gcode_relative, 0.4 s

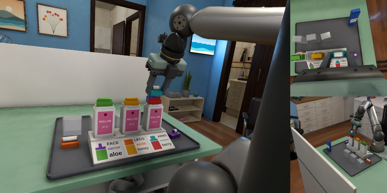R 329 -137 186, 45 -9 -89, -22 -98 -1, 46. Base. Camera -59 220 277, 76 -61 -22, -61 -79 9

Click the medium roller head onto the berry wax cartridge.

G91 G1 X0.2 Y-0.2 Z-19.1 A0.0 B0.0 C0.0 S35.2
